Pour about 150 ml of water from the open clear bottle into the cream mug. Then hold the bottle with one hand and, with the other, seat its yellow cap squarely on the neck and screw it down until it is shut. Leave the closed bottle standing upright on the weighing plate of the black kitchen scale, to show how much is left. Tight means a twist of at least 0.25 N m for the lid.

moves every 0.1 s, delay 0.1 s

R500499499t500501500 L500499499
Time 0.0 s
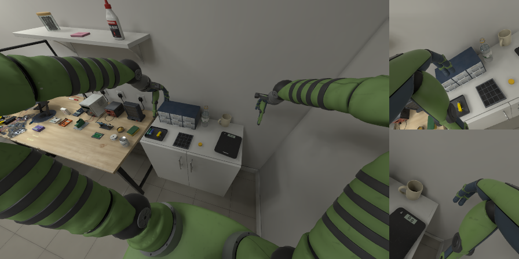C547 R592624390500600500529500596118t515472641i523610644m506610644e590533277 L457604384500600500471500404118t515527641i523390644m506390644e416525273

R498501501501500502500t500506502i500494500m500494500
R495504504502501505500t500509502i500488500m500488500
R488512510505502510500t500508501i500494500m500496500
R481520516507503516500t500507501
R474527522510504521500t500501500i500498500m500497500
R470530525511504525500t500502501m500497500
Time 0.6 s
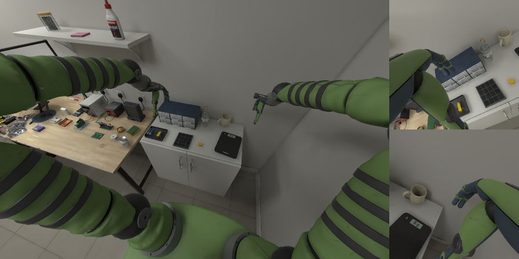C547 R587629395488599505531499595104t515484643i523602644m506604644e592535281 L457604384500600500471500404118t515527641i523390644m506390644e416525273

R469532527512504526500t500506502i500494501m500496500
R468533527512504527500t500499500i500499500m500500499
R468534527512505527500t500501500i500498500m500498500
R468534527513505527500t500497498i500501499
R467534527513505527500t500501500i500498500m500498500
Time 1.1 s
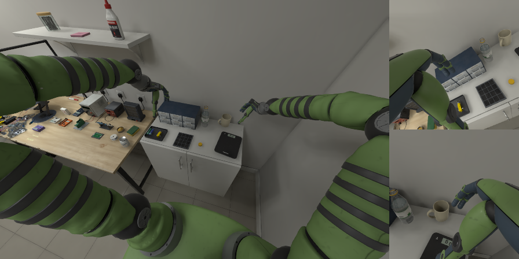C548 R572642408454586523538496592098t515485644i523597644m506599643e602547292 L457604384500600500471500404118t515527641i523390644m506390644e416525273

R467534527513505527500t500498499i500501500
R466534527512505527500
R466535527512505527500i500502500m500501500e528569535
R466536527512504527500e523575535
R465536528513504527500e518584535
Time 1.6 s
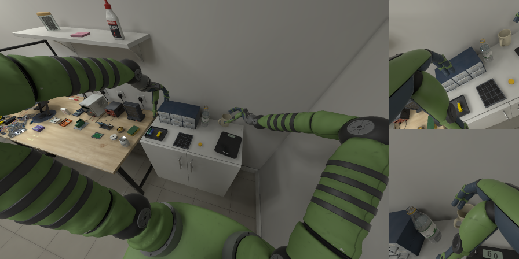C548 R556655421428557540546496589099t515484643i523598644m506598643e615573306 L457604384500600500471500404118t515527641i523390644m506390644e416525273

R465536528512504526500e513590532
R465537528512505525500
R467535525510504521500
R470533522507503514500
R477526517
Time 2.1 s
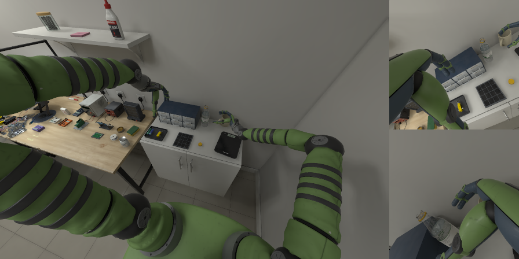C548 R541669433417522551552499586100t515484643i523598644m506599643e616609318 L457604384500600500471500404118t515527641i523390644m506390644e416525272

R484519512501501503500
R491510506
R496504502
hold
hold
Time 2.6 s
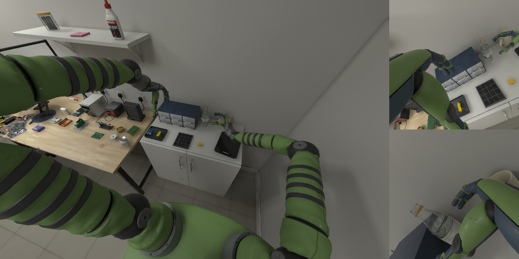C548 R536675438416517552553500585100t515483643i523598644m506599643e612616321 L457604384500600500471500404118t515527641i523390644m506390644e416525272

R500499499
hold
hold
R500498498 L501498497
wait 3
R500499500
R496503503
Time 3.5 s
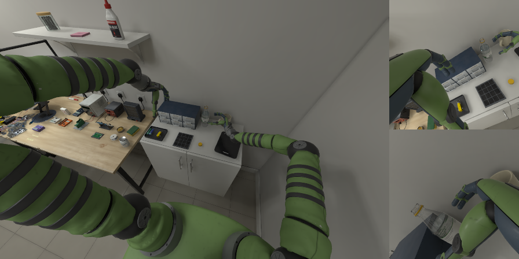C548 R536675438416517552553500585100t515483643i523598644m506599643e612615321 L457603383500600500471500404118t515527641i523390644m506390644e416525272

R491508508
R484515514
R480518519
R476516521
R475510521
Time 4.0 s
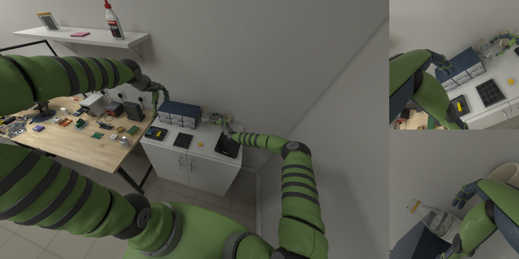C548 R531680443416517552552500585100t515483643i523598644m506599643e604623325 L457603383500600500471500404118t515527641i523390644m506390644e416525272

R475504520
R476501519
R478499518
R481499515
R486499511
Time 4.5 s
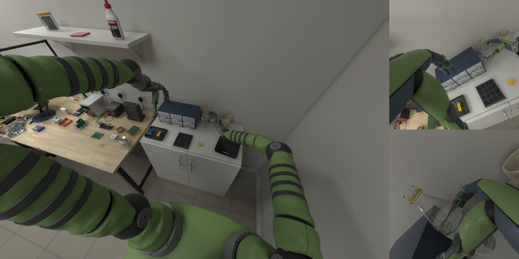C548 R521682452416517552552500585100t515483643i523598644m506599643e593628329 L457603383500600500471500404118t515527641i523390644m506390644e416525272

R491498507
hold
R498499501
hold
R500499499t500502502i500498500m500497501
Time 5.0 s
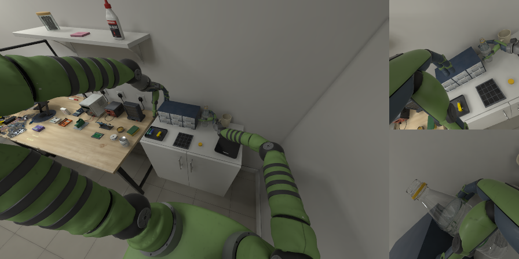C548 R517682454416517552553500585100t515483643i523598644m506599643e589630330 L457603383500600500471500404118t515527641i523390644m506390644e416525272

Rt500504502i500495500m500495500
Rt500506500m500495500
Rt500506499i500495500m500495500
Ri500495500m500495500
Rt500501499i500495500m500495500
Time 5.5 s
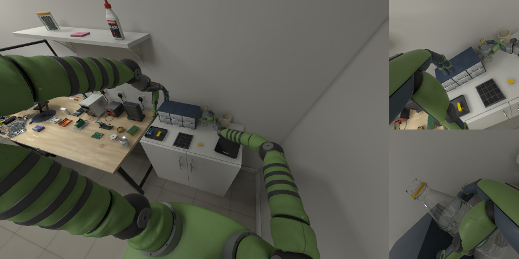C548 R517682454416517552553500585087t515490644i523592644m506592644e589630330 L457603383500600500471500404118t515527641i523390644m506390644e416525272

Ri500495500m500495500
Rt500504499i500495500m500495500
Rt500499500i500495500m500495500
Ri500495500m500495500
Ri500495500m500495500
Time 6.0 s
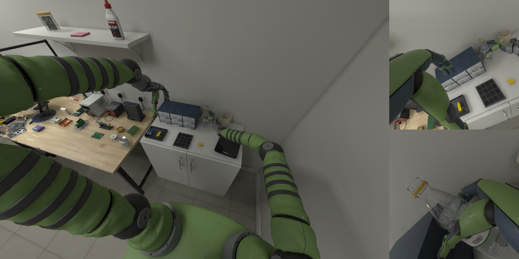C548 R517682454416517552553500585080t515489643i523584644m506584644e589629330 L457603383500600500471500404118t515527641i523390644m506390644e416525272

Rt500499500i500495500m500495500
Ri500495500m500495500
Ri500495500m500495500
Ri500495500m500495500
Ri500495500m500495500
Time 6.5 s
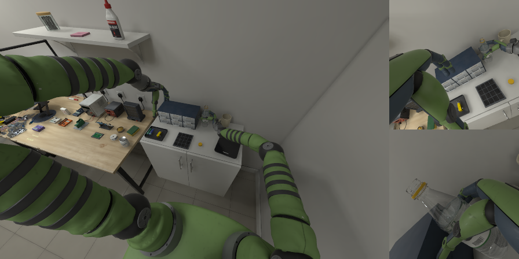C548 R517682454416517552553500585074t515487643i523576644m506576644e589630330 L457603383500600500471500404118t515527641i523390644m506390644e416525272

Ri500495500m500495500
Ri500495500m500495500
Ri500495500m500495500
Ri500495500m500499500
Ri500495500
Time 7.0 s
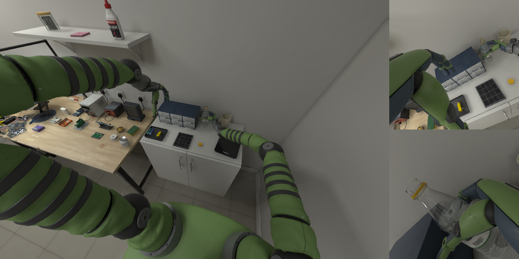C548 R517682454416517552553500585066t515487643i523568644m506569644e589630330 L457603383500600500471500404118t515527641i523390644m506390644e416525272

Rt500503501i500499499m500498499
Rt500509503i500496499m500496499
Rt500514504i499493498m500495499
Rt500514504i499492498m500495499
Ri499491497m500494498
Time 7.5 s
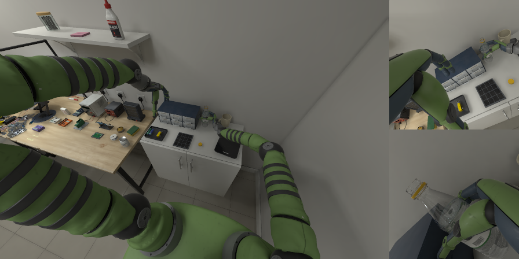C548 R517682454416517552553500585060t515492645i523566644m506568644e589629330 L457603383500600500471500404118t515527641i523390644m506390644e416525272

Rt500509502
hold
Rt500507501
hold
hold
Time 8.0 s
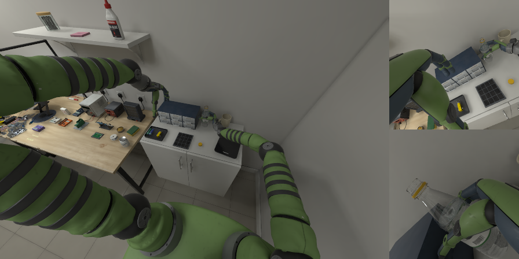C548 R517682454416517552553500585057t515494645i523564643m506567643e589629330 L457603383500600500471500404118t515527641i523390644m506390644e416525272

R500494499
R501488498
R502477496
R505468492501502500500
R513468480501505499500
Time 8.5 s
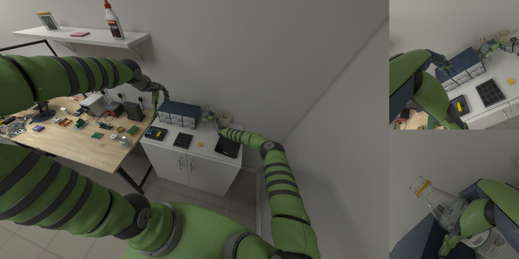C548 R517678454416517552553500585056t514494645i523564643m506567644e591624330 L457603383500600500471500404118t515527641i523390644m506390644e416525272

R522474466500509499500t502506502i499494499
R531483453500512499500
R536489446499514499500
R539492446499515499500
R540492451499515498500
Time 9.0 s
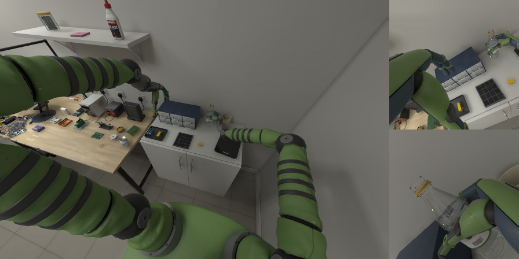C548 R528670439425518564565500576056t515494646i522564643m506567643e604606324 L457603383500600500471500404118t515527641i523390644m506390644e416525272

R543493461498514495500 L500499499
R544495472497514493500 L501500499t500498501i500503500m500503500
R547496486495513490500 L504506500500499500500t500493502i500508500m500508500
R548498497494512488500 L510514501500498500500t500489502i500512500m500512500
R551499509493512485500t501505501m500497499 L520529504500496500500t500490502i500512500m500512500
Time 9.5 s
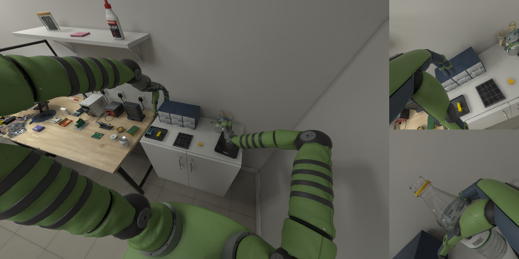C548 R547669427442526577579496561056t515494645i522564643m506566643e610594319 L458604383500600500471500404112t515522643i523396644m506396644e417525273

R552500517492511484500 L530542506499495500500t500492502i500512500m500512500
R553501522491511483500 L537553508499493500500t500490500i500512500m500512500
R553502523491511482500 L541557509499493500500i500512500m500512500
R550501522491510482500 L542559510499492500500t500495499i500512500m500512500
R546502520491510482500 L543559509499492500500t500495498i500511500m500512500
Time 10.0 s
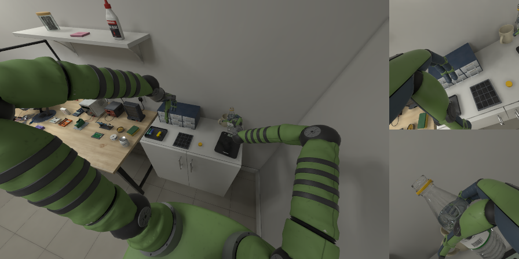C548 R570671435463547580585483549057t515494645i522564643m506567644e606587318 L471624387500600498480498402080t515511646i523416644m506416644e421526291

R539504517490509482500 L543559510499492500500t500491500i500505500m500505500
R532507514489507482500 L543559509499492500500t500491501i500504500m500504500
R523509510489505482500 L542559510499492500500t500489502
R515510506489504482500 L542559510499492500500t500499500
R508511502488502482500 L542559510500492500500t500497501i500504499m500503499
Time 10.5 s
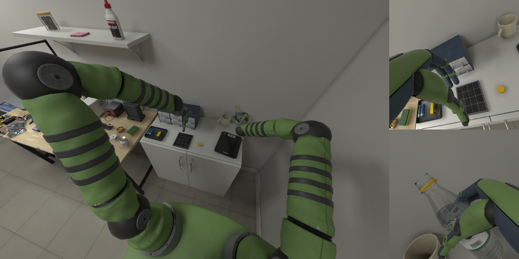C548 R586676441485565575584468544057t515494645i522564643m506567644e598586321 L489649391500600495491495401057t515497646i523425644m506425644e434533317

R504512500488501483500t500506501i500495499 L542559510500492500500t500496500i500501500m500501500
R501512499488500483500 L542559509500493500500t500496500i500499500m500499500
R500513498488500484500 L540559509499493500500t500500499m500499500
R501512498489501485500 L534557508499494500500t500499500m500499500
R502510497490501486500 L527555506499495500500
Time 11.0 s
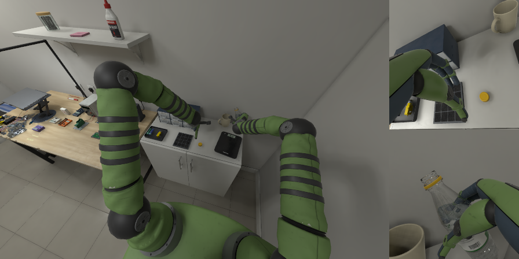C548 R589682441503578563575457549057t515493645i523564643m506567644e588587325 L506675395500600493502493400053t515494646i523426644m506426643e453548338

R502509497491501488500 L516548503500497499500
R503507496491500489500 L508541501
R502505497492500490500 L502529499501499499500
R503504497494500492500 L500520499
R502503497496500494500
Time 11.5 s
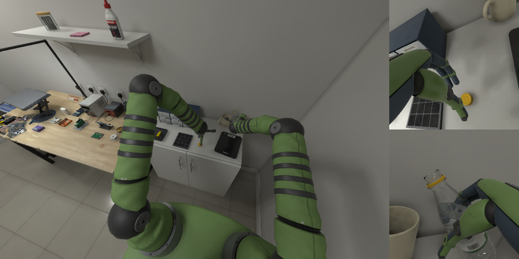C548 R591687439517583552568452555057t515493645i523564643m506567644e582589327 L512693396501600493505493400052t515493646i523426644m506425643e460560347

R501501497497500496500 L500504499
R500499498
hold
hold
R501495498501500501500
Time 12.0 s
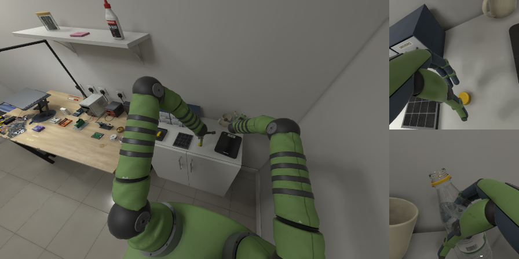C548 R591688439521584550566451556057t515493645i523564643m506567644e581590327 L512695396501600493506493400052t515493646i523426644m506425643e461560348

R501491498502500503500
R501485498505500506500
R500480498507500510500
R498480497509500513500
R498481497511500516500
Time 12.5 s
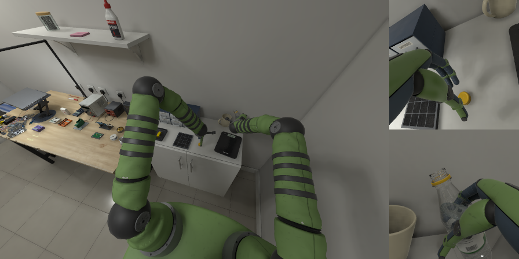C548 R591684439514582555570453553057t515493645i523564643m506567644e585586325 L512695396501600493506493400052t515493646i523426644m506425643e461560348

R497486497512500517500
R497489498513500518500
R497495498513500518500
R497499498513500519500
R498502498514500519500
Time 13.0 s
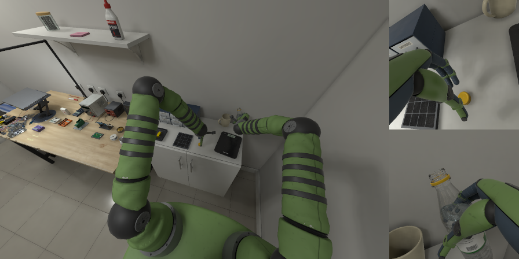C548 R589679439494572569581463545057t515493645i523564643m506567644e595585322 L512695396501600493506493400052t515493646i523426644m506425643e461560348

R498504497513500518500
R499504497512500517500
R498504498511499515500
R499503498508499511500
R499501499506500507500
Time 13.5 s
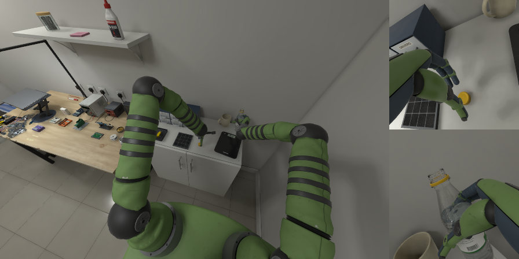C548 R587680440478555581589477540057t514493645i523564643m506567644e604593321 L512695396501600493506493400052t515493646i523426644m506425643e461560348

R499499498503500504500
hold
hold
R500498499
hold
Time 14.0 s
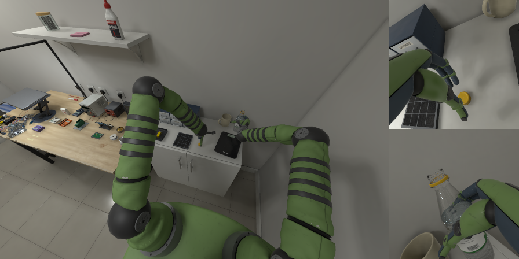C548 R587681440475550583590480539057t514493645i523564643m506567644e605594321 L512695396501600493506493400052t515493646i523426644m506425643e461560348

hold
R500499499500500500500
R500501499
R501503498501500501500
R501504498t502506502i500496499
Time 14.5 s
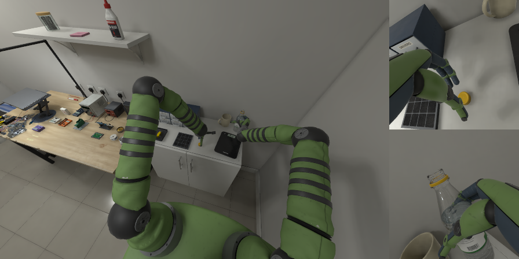C548 R587681440475550583590480539057t514493645i523564643m506567644e605595321 L512695396501600493506493400052t515493646i523426644m506425643e461560348

R501503498
R500501499500500501500
R500500499
R500500499t501505501m500497499
Rt500502500i500499500m500499500
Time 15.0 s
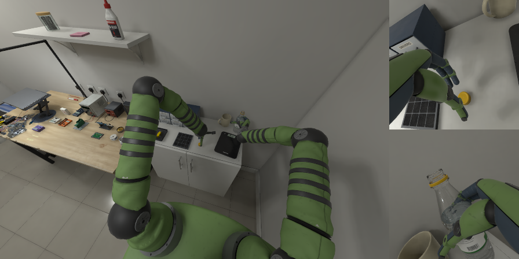C548 R587683440474549583590481539057t515494645i523564643m506567644e606596321 L512695396501600493506493400052t515493646i523426644m506425643e461560348

R500499499500500500500t500499502i500501500m500501500
Rt500501501i500501500m500501500
Rt500496499i500502500m500502500
Rt500497498i500503500m500503500
R499499498t500492498i500508500m500507500
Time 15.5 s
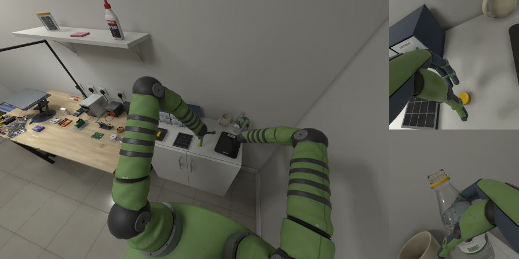C548 R587683440474549583590481539062t515491645i523567644m506569645e606596321 L512695396501600493506493400052t515493646i523426644m506425643e461561348

Rt500486497i500521500m500517499
Rt500486497i500523500m500518499
Rt500492498i500517500m500516499
Rt500498500
Rt500502501
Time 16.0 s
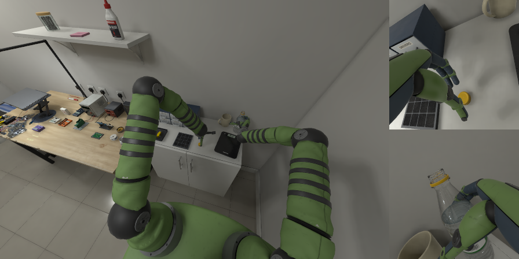C548 R587683440474549583590481539100t515476642i523592644m506591644e606596321 L512695396501600493506493400052t515493646i523426644m506425643e461561348

Rt500503500
R500501499502500502500t500504500
R500503499504500505500t500504499
R500506499507500509500t500504500
R499508499509500512500t500504502
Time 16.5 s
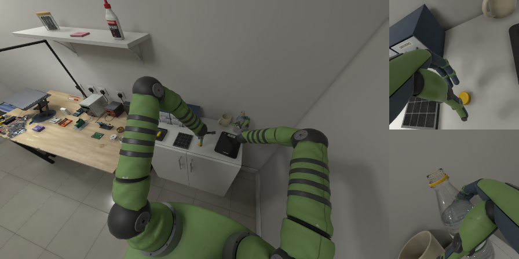C548 R587683440473546584591483539096t515482643i523593644m506593643e607599321 L512695397501600493506493400052t515493646i523426644m506425643e461560348

R499509499511501513500t500504501
R499510499512501513500t500500498
R499510499512500513500t500505498
R499510499511500513500
R499507499509500511500t500504501
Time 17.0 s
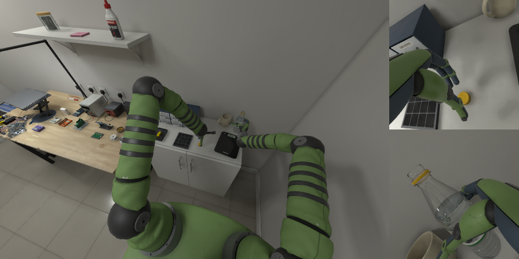C548 R586687440466527590593494536092t515486642i523593644m506593643e612611320 L512695397501600493506493400052t515493646i523426644m506425643e461560348

R499505499506500508500
hold
R500500499
R500499499501500500500
Rt500502500i500497500m500497500
